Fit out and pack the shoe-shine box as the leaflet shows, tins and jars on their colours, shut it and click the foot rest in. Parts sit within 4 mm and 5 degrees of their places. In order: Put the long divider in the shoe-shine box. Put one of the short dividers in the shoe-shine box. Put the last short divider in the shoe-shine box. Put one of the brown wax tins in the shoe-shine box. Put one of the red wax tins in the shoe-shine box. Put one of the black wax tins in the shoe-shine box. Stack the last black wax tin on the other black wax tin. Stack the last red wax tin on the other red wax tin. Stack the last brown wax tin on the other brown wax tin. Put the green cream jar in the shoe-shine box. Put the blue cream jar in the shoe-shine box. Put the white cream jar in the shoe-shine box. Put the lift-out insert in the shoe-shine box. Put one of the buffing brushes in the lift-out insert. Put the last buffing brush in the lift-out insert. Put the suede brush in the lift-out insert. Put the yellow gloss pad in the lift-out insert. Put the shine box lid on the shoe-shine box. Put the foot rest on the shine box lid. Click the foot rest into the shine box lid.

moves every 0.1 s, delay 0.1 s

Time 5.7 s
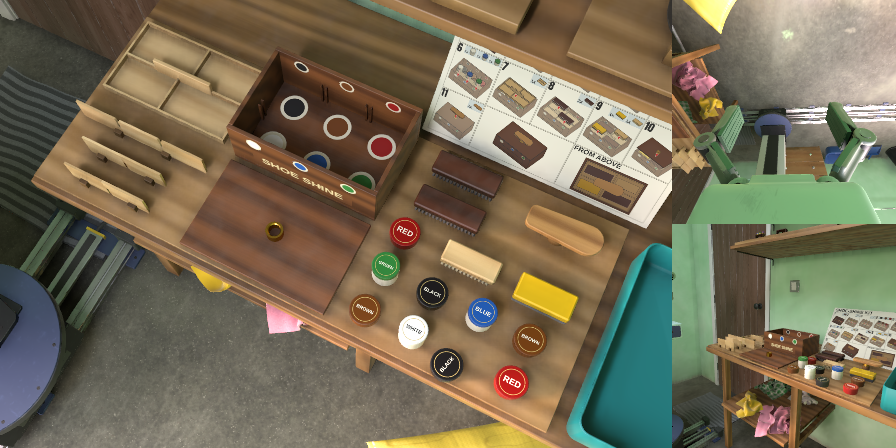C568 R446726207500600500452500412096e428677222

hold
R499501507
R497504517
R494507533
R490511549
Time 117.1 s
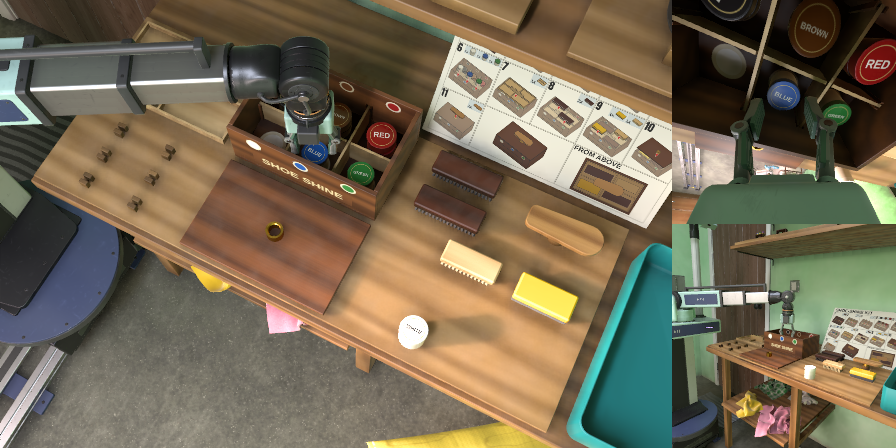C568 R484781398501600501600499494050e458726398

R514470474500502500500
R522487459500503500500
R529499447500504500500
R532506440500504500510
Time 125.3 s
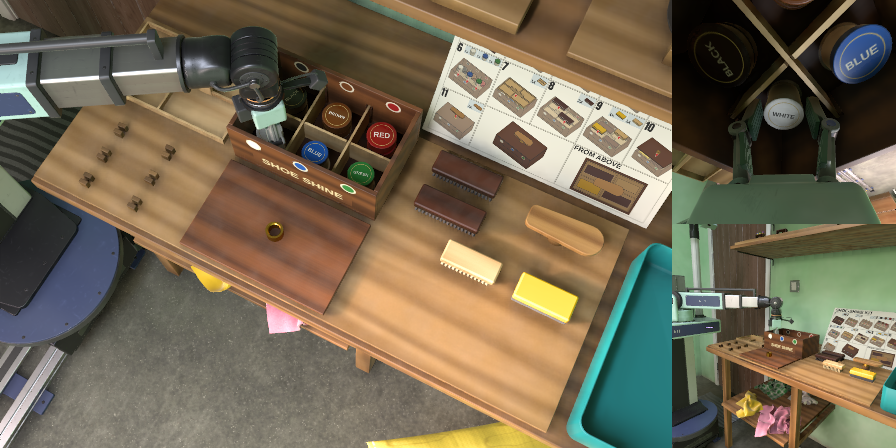C568 R465792409501600501535500406053e439736407

hold
hold
R500495500
R500487500
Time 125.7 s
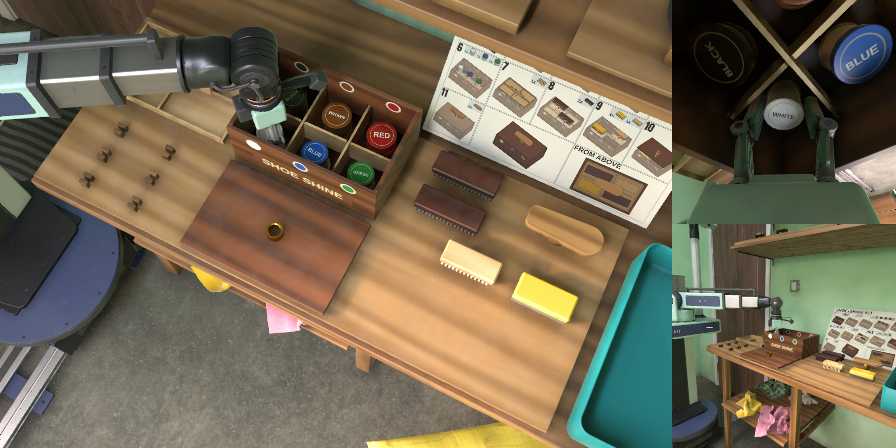C568 R465792409501600501535500406050e439736407

R500475500
R500462500
R499452500
R498444501500501500500
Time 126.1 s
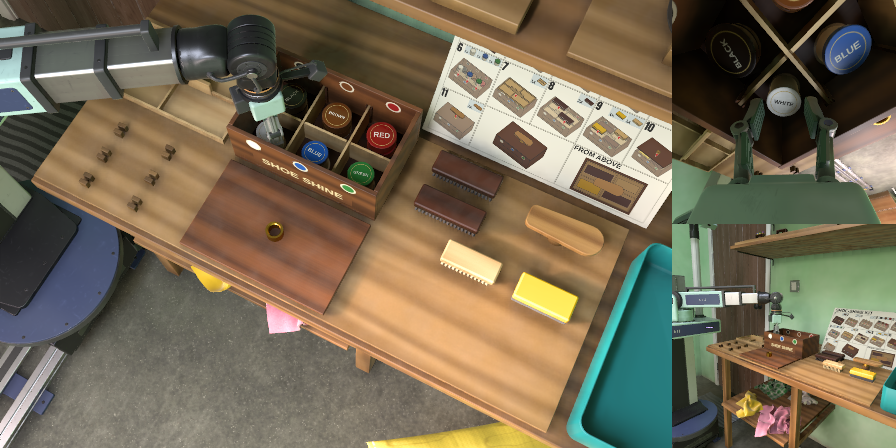C568 R465783409501600501535500406050e439730407

R493448505500504500500
R484461512500509500500
R472481521500516501482
R461501530500522501500
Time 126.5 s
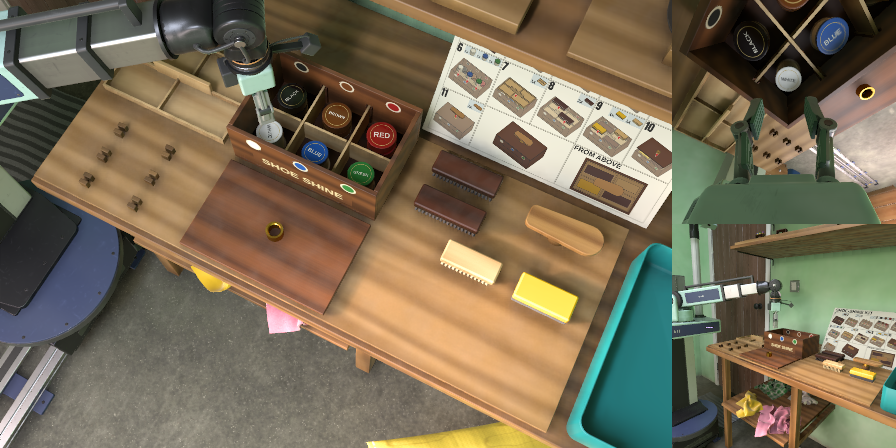C568 R462767411501600501529500404050e438716409

R454516535500527501500
R450524538500529500500
R449527538501530500500
R449527539501529500500
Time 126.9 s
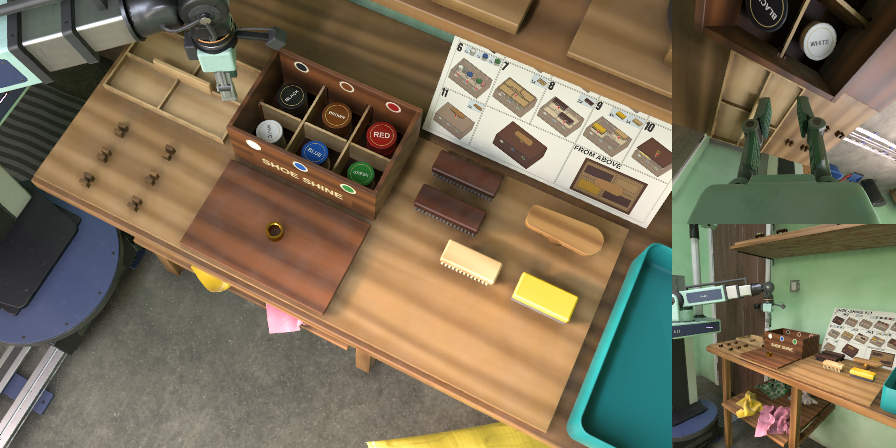C568 R449771421500600500503500400032e425718418

R450527538501529501500
R451526537501528501500
R457522533501525501500
R465517526500520500500
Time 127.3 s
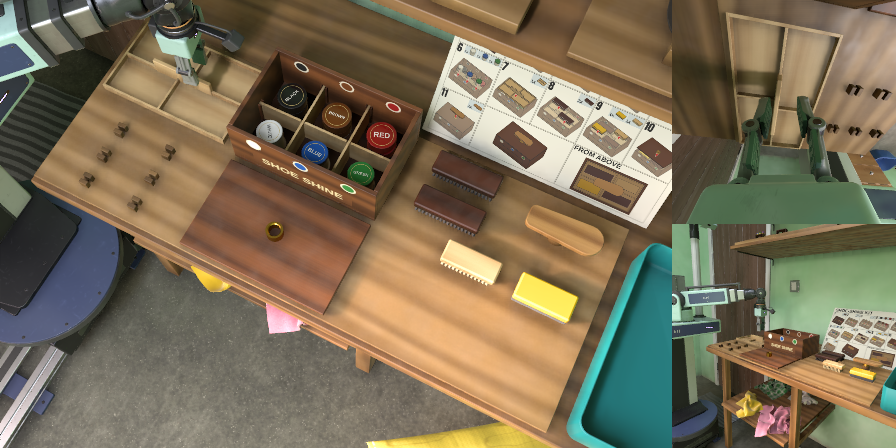C568 R431781436500600500467500406032e409726428

R477511517500514500500
R488506509
hold
hold
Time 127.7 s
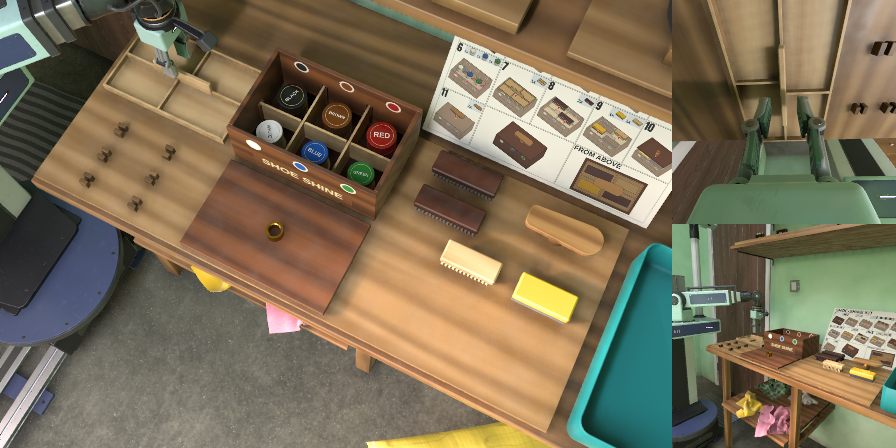C568 R424785442501600500452500412032e400730433

hold
hold
R500507500
R500514500
R500522500
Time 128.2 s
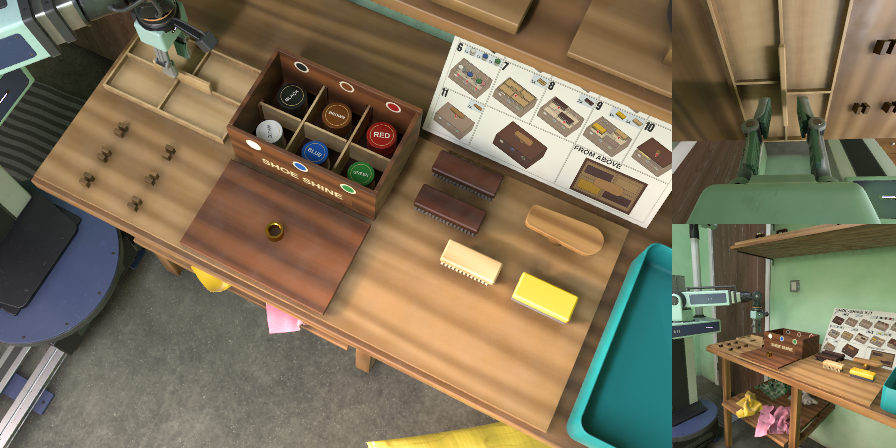C568 R424785442500600500452500412032e400730433

R500526500
R500525500
R500521500
hold
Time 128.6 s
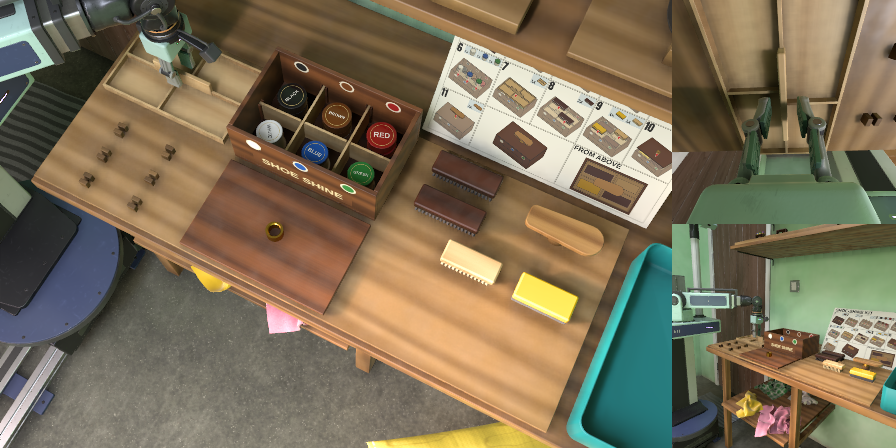C568 R424794442500600500452500412032e400736433

R500506500
hold
hold
R500500500500500500468
hold
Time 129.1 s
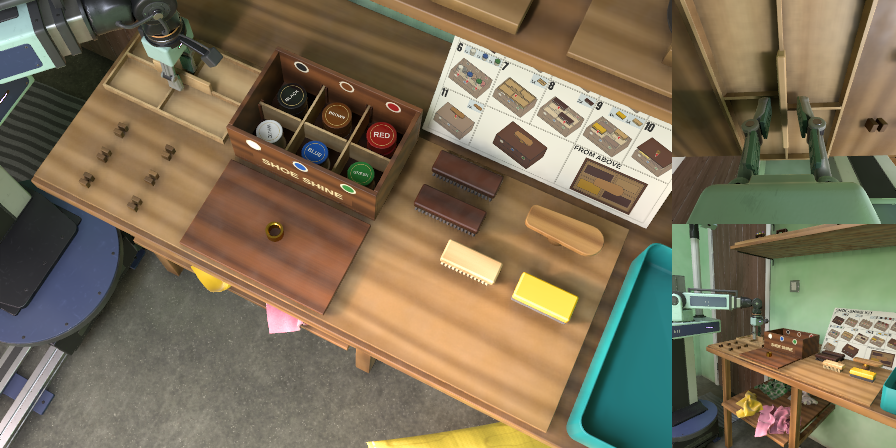C568 R424796442500600500452500412032e400739433

hold
hold
hold
hold
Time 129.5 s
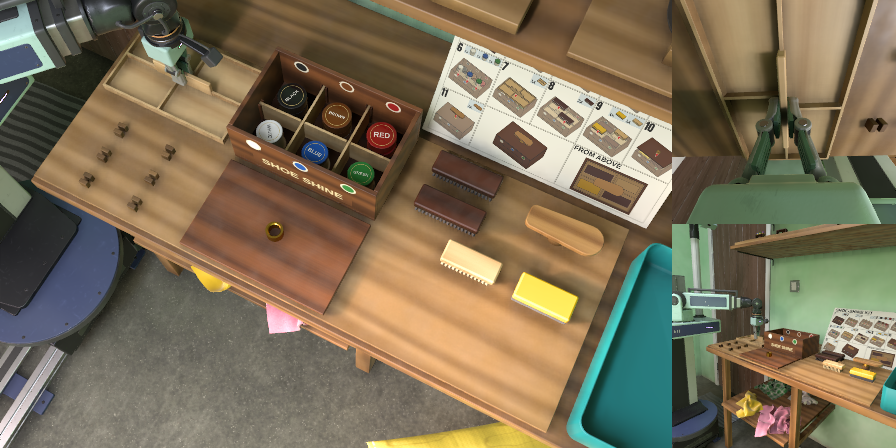C568 R424796442500600500452500412007e400739433

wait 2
R500489500
R500475500
R500457500
R500445500
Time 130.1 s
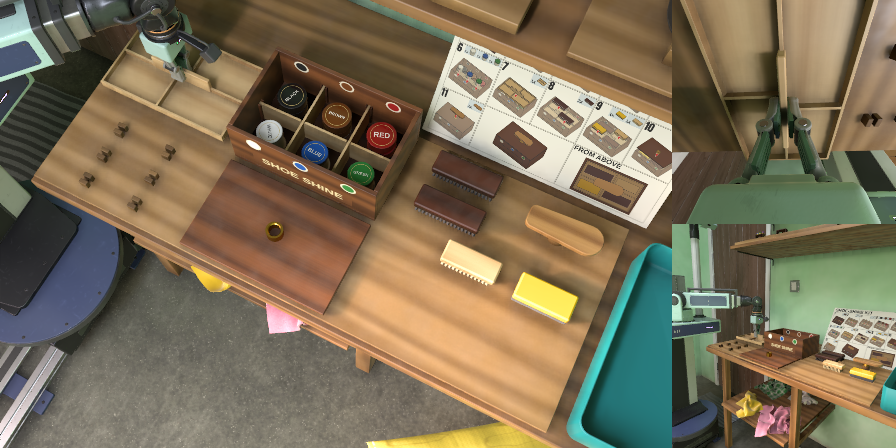C568 R424792442500600500452500412007e400737433

R502437499
R505435497
R517442491
R531454484
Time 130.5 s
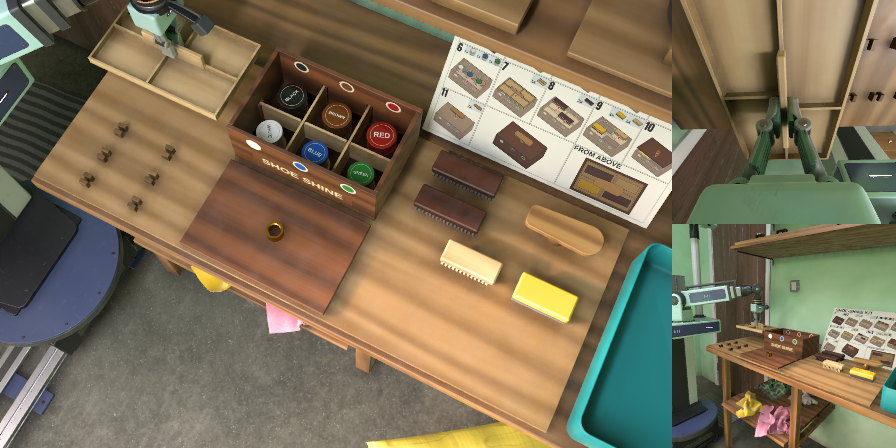C568 R425771441501600500452501412007e401721433

R548470476
R558484471
R564492468
R566496467
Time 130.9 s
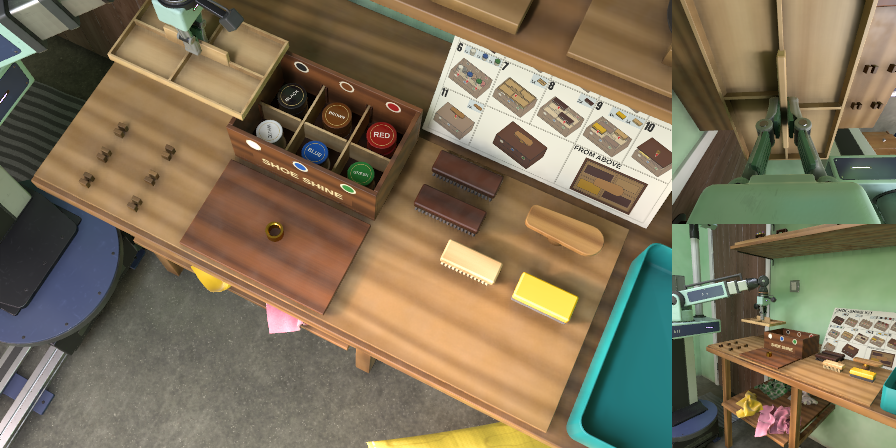C568 R440761433500600501452501412007e413711428

R566497466
R566497466
R566497466
R566499467
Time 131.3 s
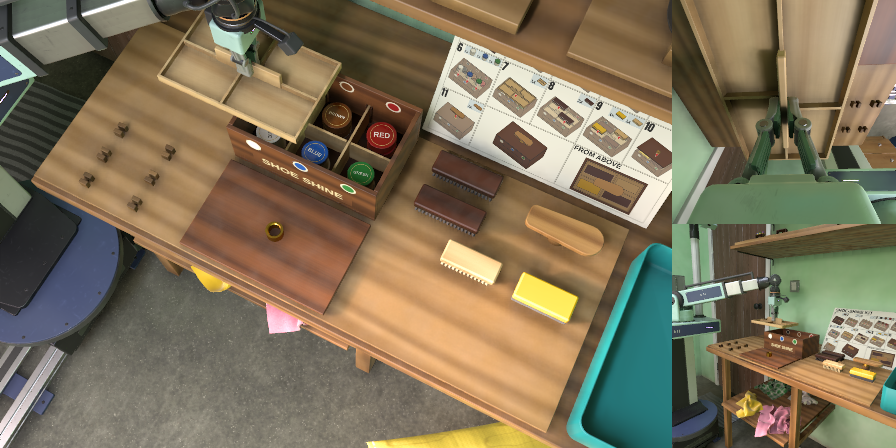C568 R459760423500600501452500412007e435709419

R564506468500500500500
R559513470
R547517476
R534517483
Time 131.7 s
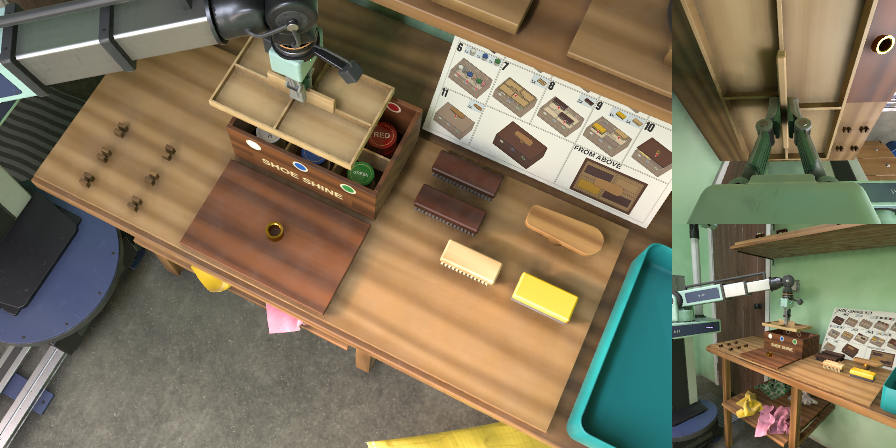C568 R482763411499600501452501412007e456710410

R519511490
hold
hold
R500500500
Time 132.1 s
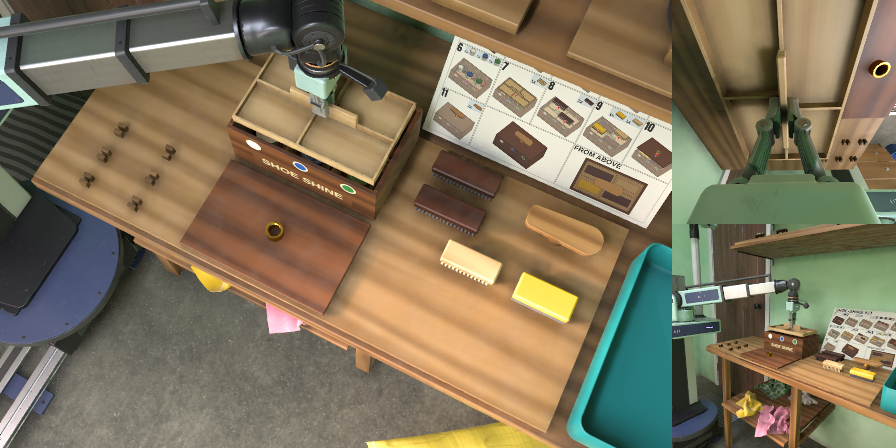C568 R489766407500600501452500412007e464713406

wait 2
R500505500
R499511500500500499500
R499516500
R499519500
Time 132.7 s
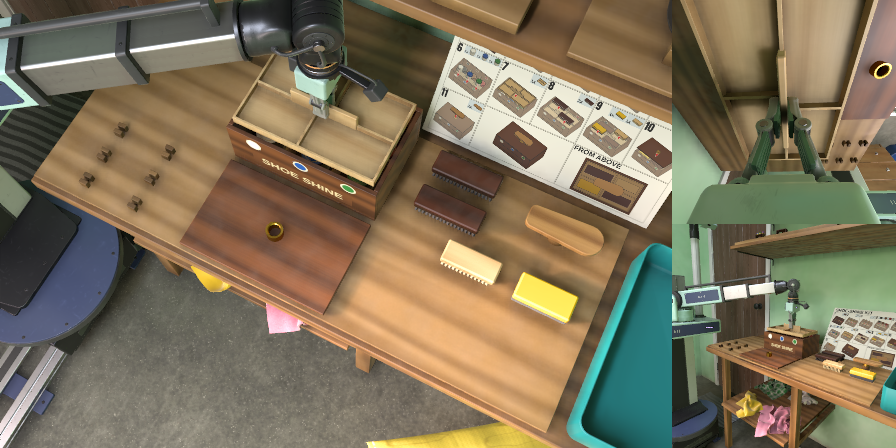C568 R489768407500600501452501412007e464715406

R500523500
R500526500
R500527500
R500523500
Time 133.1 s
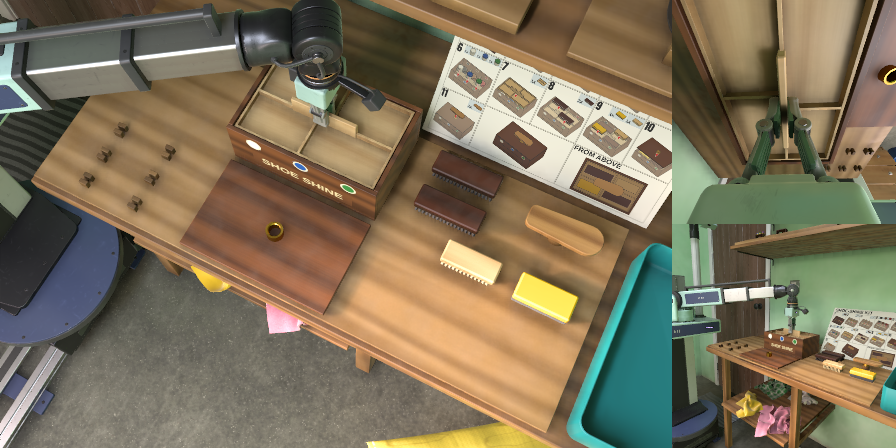C568 R488775407501600501452501412007e463721406

R500515500
hold
hold
R500501500
